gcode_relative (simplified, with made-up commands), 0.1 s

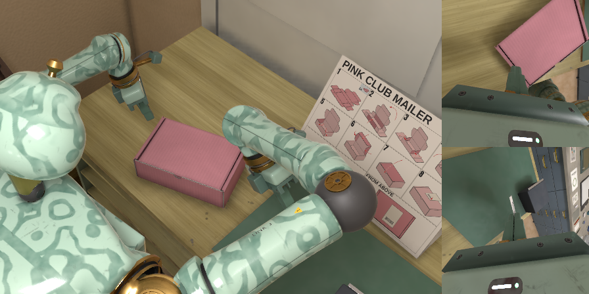R 422 -245 202, -4 -61 -79, -29 -75 59, 0. L 474 206 146, 15 -28 -95, -59 -80 14, 0. Base. Camera -123 -482 1118, 50 38 -78, 61 -79 0

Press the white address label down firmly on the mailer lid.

T1 G91 G1 X4.1 Y23.3 Z-0.7 A-0.8 B0.2 C9.1 S0.5
T2 G91 G1 X0.0 Y0.0 Z0.0 A0.0 B0.0 C0.0 S0.1
